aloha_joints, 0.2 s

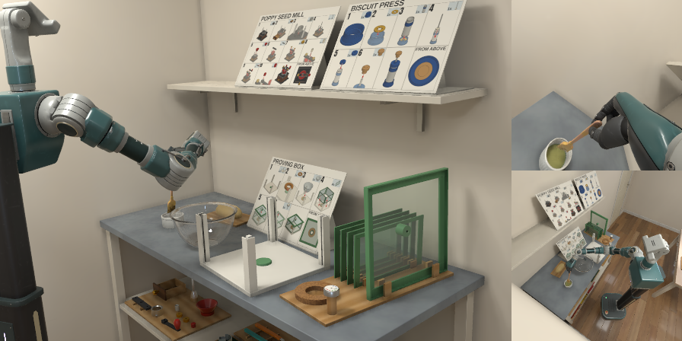R joints 41 35 -33 74 96 -56 -59, 646 -114 242, 21 37 -90, 42 80 43, 0, tips 15 38 123, 16 54 125, 7 45 63, -10 43 56, -22 41 51. Torso joints 907. Base. Camera -1130 -1194 710, 90 37 -23, 36 -93 -5
[0.724, 0.606, -0.583, 1.295, 1.671, -0.985, -1.023, 0.00, 0.015, 0.038, 0.123, 0.016, 0.054, 0.125, 0.007, 0.045, 0.063, -0.010, 0.043, 0.056, -0.022, 0.041, 0.051, 0.907, 0.000, 0.000, 0.000]

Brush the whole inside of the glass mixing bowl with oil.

[0.742, 0.644, -0.568, 1.385, 1.646, -0.978, -0.927, 0.00, 0.016, 0.048, 0.121, 0.019, 0.041, 0.120, 0.007, 0.044, 0.063, -0.010, 0.043, 0.056, -0.021, 0.041, 0.052, 0.907, 0.000, 0.000, 0.000]
